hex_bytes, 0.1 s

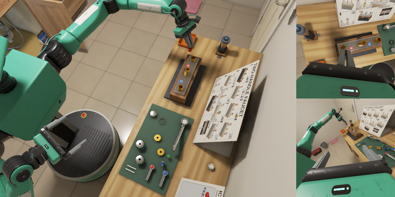R -337 758 249, 61 35 71, 68 23 -69, 110. L 156 925 766, 34 87 -35, -72 0 -70, 6. Base. Camera 1937, -7 90 44, 100 7 0

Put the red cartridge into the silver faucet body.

8008008008008008000007CB7EF8597F780B80AFFF800800800
